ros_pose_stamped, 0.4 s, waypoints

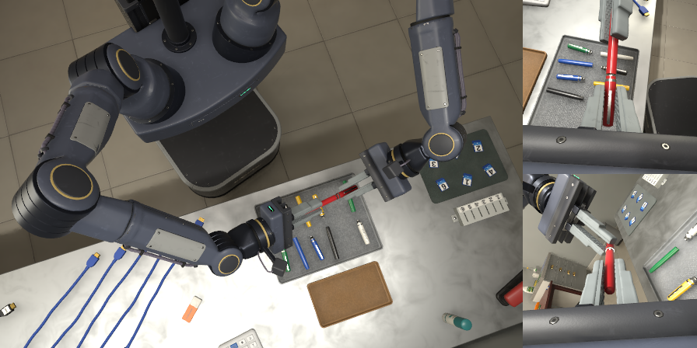R 530 0 187, 16 95 -26, 55 -30 -78, 11. L 543 81 176, -13 -72 -68, -98 17 0, 12. Base. Camera 538 -151 1011, -16 12 -98, 58 81 0
right_pose: {position: {x: 0.5299, y: 0.0004, z: 0.1874}, orientation: {x: -0.771, y: -0.183, z: -0.236, w: 0.563}}
right_gripper: {position: 0.0111}
left_pose: {position: {x: 0.5431, y: 0.0814, z: 0.1764}, orientation: {x: 0.589, y: -0.702, z: 0.256, w: 0.308}}
left_gripper: {position: 0.0120}
base: {forward: 0.0000, left: 0.0000, turn_left: 0.000}

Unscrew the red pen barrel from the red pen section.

right_pose: {position: {x: 0.5303, y: -0.0004, z: 0.1876}, orientation: {x: -0.612, y: -0.502, z: -0.460, w: 0.403}}
right_gripper: {position: 0.0001}
left_pose: {position: {x: 0.5432, y: 0.0811, z: 0.1764}, orientation: {x: 0.589, y: -0.701, z: 0.257, w: 0.308}}
left_gripper: {position: 0.0000}
base: {forward: -0.0002, left: 0.0001, turn_left: 0.000}
